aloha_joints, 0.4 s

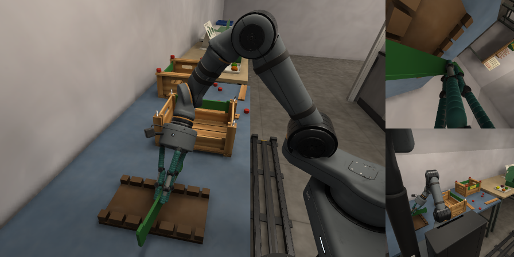R joints 36 -27 33 116 43 63 23, 542 59 891, 8 69 -72, -100 10 -1, 14. Torso joints 682. Base. Camera 397 386 1361, 17 -81 -56, -97 -22 3
[0.631, -0.470, 0.570, 2.018, 0.745, 1.098, 0.395, 0.11, 0.682, 0.000, 0.000, 0.000]

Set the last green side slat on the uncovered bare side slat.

[0.762, -0.465, 0.372, 2.151, 0.832, 1.044, 0.530, 0.00, 0.682, 0.000, 0.000, 0.000]
